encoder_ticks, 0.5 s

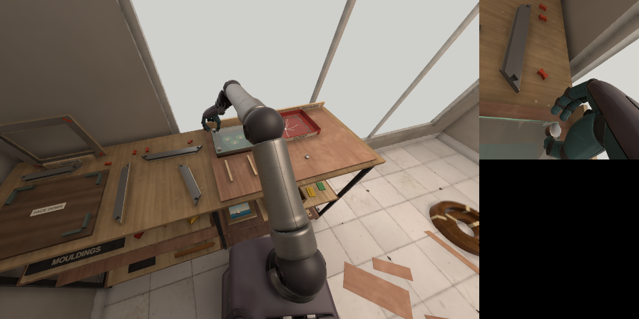R joints -15 53 -4 48 39 66 -76, 676 258 73, -1 -2 -100, 22 98 -2, 32, tips 15 23 124, 24 70 126, 6 70 125, -10 40 66, -21 39 59. Torso joints 588. Base. Camera 20 151 609, 64 -3 -77, -5 -100 0
1874,2653,2003,2599,2489,2802,1178,32,15,23,124,24,70,126,6,70,125,-10,40,66,-21,39,59,588,0,0,2048

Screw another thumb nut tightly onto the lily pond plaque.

1909,2782,2060,2368,2458,3032,1027,2,16,44,120,23,54,123,5,56,122,-10,40,64,-21,39,57,588,0,0,2048
